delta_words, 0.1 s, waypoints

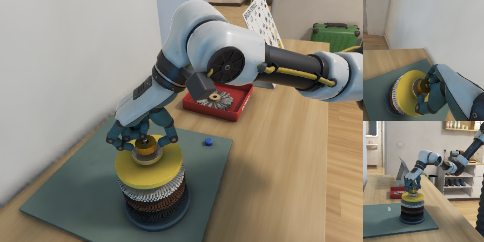R -83 298 299, 0 100 1, -99 0 -14, 27, tips 16 18 107, 16 76 108, 6 43 74, -10 40 64, -22 40 58. Base. Camera 1250, -4 62 78, 100 6 0

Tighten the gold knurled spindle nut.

R up 1 ccw 16 close 1t499501500i500499500m500500500r500500501l500500501 B500500500
